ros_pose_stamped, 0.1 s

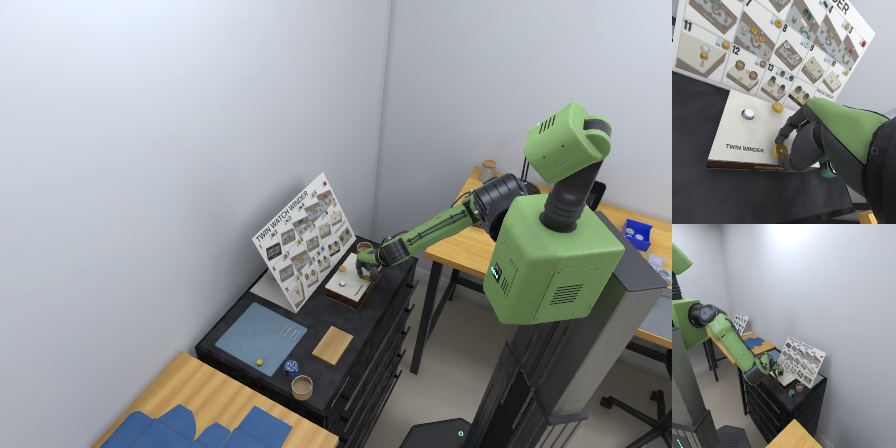R 296 -451 949, 0 -1 -100, 46 -89 1, 5, tips 6 32 124, 24 60 126, 7 44 69, -10 42 61. Base. Camera 602 623 2147, -14 -74 -66, -99 17 2
pose: {position: {x: 0.2960, y: -0.4510, z: 0.9494}, orientation: {x: 0.971, y: 0.239, z: -0.003, w: 0.003}}
gripper: {position: 0.0054}
thumb: {thumb_x: 0.0058, thumb_y: 0.0318, thumb_z: 0.1244}
index: {index_x: 0.0236, index_y: 0.0599, index_z: 0.1264}
middle: {middle_x: 0.0066, middle_y: 0.0444, middle_z: 0.0693}
ring: {ring_x: -0.0098, ring_y: 0.0421, ring_z: 0.0612}
base: {forward: 0.0000, left: 0.0000, turn_left: 0.000}

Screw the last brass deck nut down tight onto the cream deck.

pose: {position: {x: 0.2958, y: -0.4509, z: 0.9495}, orientation: {x: 0.971, y: 0.239, z: -0.004, w: 0.002}}
gripper: {position: 0.0000}
thumb: {thumb_x: 0.0169, thumb_y: 0.0421, thumb_z: 0.1208}
index: {index_x: 0.0182, index_y: 0.0492, index_z: 0.1224}
middle: {middle_x: 0.0065, middle_y: 0.0443, middle_z: 0.0693}
ring: {ring_x: -0.0098, ring_y: 0.0421, ring_z: 0.0608}
